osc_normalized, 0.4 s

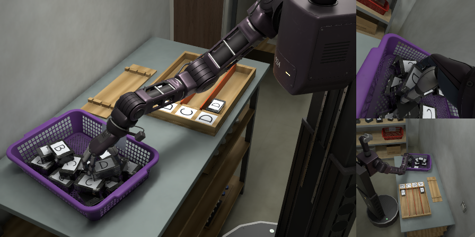R 609 -43 93, 2 0 -100, 97 22 2, 80, tips 13 -8 104, 18 85 106, 3 83 105, -11 84 102, -23 79 90. Base. Camera 606 836 924, -19 -77 -61, -97 23 1

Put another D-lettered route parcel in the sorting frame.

[0.001, 0.000, 0.183, 0.000, 0.000, 0.000, -0.61, 0.000, 0.000, 0.000, 0.000, 0.000, 0.000, 0.000, 0.000, 0.000, 0.000, -0.008, 0.002, 0.000, 0.000, 0.000, 0.000, 0.000, 0.000]
